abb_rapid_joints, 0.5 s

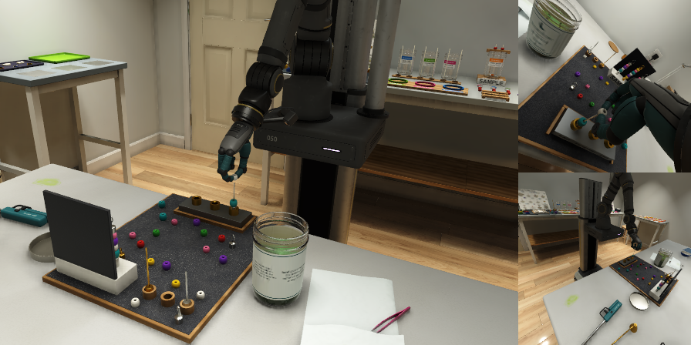R joints -23 17 -24 139 4 -13 8, 445 -12 847, 5 -1 -100, 98 -18 5, 3, tips 14 27 90, 15 49 92, 6 36 57. Torso joints 528. Base. Camera 1128 350 1201, -84 -37 -40, -42 90 4
MoveAbsJ [-23.1,16.7,-24.4,138.5,4.2,-13.0,8.1], vmax, fine, tool0;
g_MoveTo 2.8;
Set_thumb [14.4,27.0,90.1];
Set_index [15.2,48.6,92.1];
Set_middle [5.6,36.4,57.4];
Set_torso [528.3];
Set_base [0.0,0.0,0.0];

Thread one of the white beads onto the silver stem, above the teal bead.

MoveAbsJ [-21.3,20.0,-22.4,138.1,3.1,-15.9,10.0], vmax, fine, tool0;
g_MoveTo 0.5;
Set_thumb [14.6,28.8,89.6];
Set_index [15.1,46.8,90.5];
Set_middle [5.6,36.4,57.3];
Set_base [-0.2,0.1,0.0];
